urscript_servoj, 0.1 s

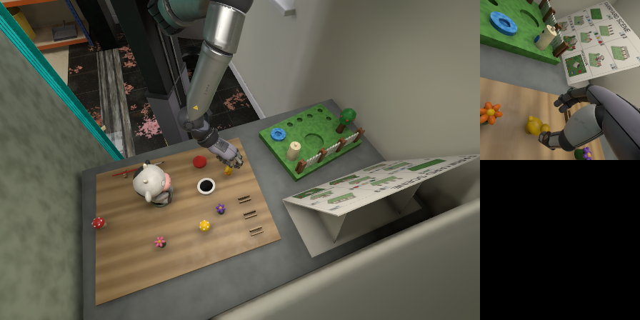R joints 123 28 -52 123 -59 60 28, 284 -434 85, 0 1 -100, 98 -19 0, 43, tips 12 12 104, 20 67 105, 6 67 105, -8 34 56. Torso joints 826. Base. Camera 387 -808 702, -9 53 -84, 98 19 1
servoj([2.1513, 0.4819, -0.9076, 2.1499, -1.0260, 1.0453, 0.4826])
rq_move(120)
set_thumb([0.012, 0.012, 0.104])
set_index([0.020, 0.067, 0.105])
set_middle([0.006, 0.067, 0.105])
set_ring([-0.008, 0.034, 0.056])
set_torso([0.826])
set_base([0.000, 0.000, 0.0000])

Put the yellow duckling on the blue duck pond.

servoj([2.1397, 0.4958, -0.9037, 2.1445, -1.0151, 1.0481, 0.4701])
set_thumb([0.013, 0.012, 0.105])
set_base([0.000, 0.000, 0.0001])
